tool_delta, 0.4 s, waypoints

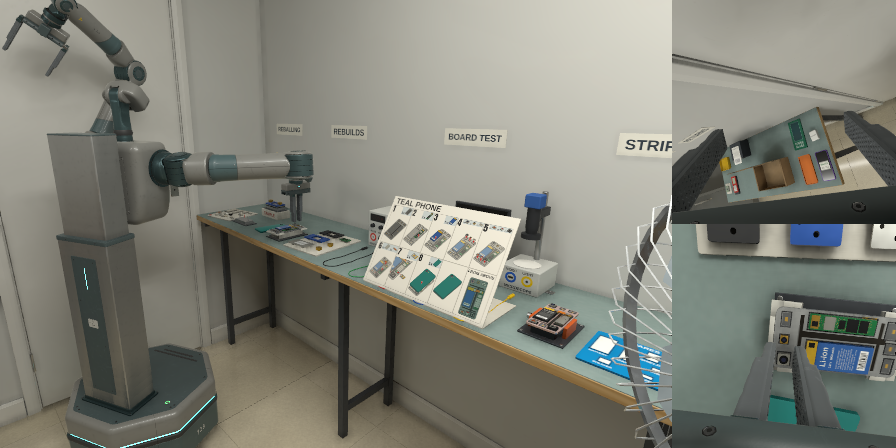R -180 457 1795, 0 100 0, -77 0 -64, 19. L -1133 -195 1590, -67 74 5, 69 59 42, 128. Base. Camera 1345, 0 26 97, 100 0 0

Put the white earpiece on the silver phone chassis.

R337555461500501542500 L500498502500500500500 B500500500
